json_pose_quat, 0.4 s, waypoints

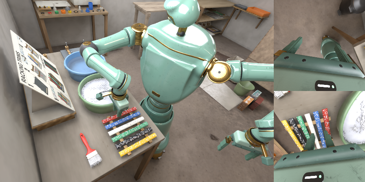R 465 -60 905, 0 0 -100, -36 -93 0, 32. L 300 471 936, 1 0 -100, 34 -94 0, 110. Base. Camera 823 216 1520, -63 -33 -70, -59 79 15
{"right": {"position": [0.465, -0.060, 0.905], "rotation": [0.000, -0.983, 0.184, 0.001], "gripper": 0.032}, "left": {"position": [0.300, 0.471, 0.936], "rotation": [0.001, 0.985, 0.171, 0.004], "gripper": 0.110}, "base": [0.000, 0.000, 0.000]}

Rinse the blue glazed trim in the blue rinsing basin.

{"right": {"position": [0.448, -0.052, 0.877], "rotation": [0.000, -0.983, 0.185, 0.002]}, "left": {"position": [0.300, 0.470, 0.936]}, "base": [0.000, 0.000, -0.001]}
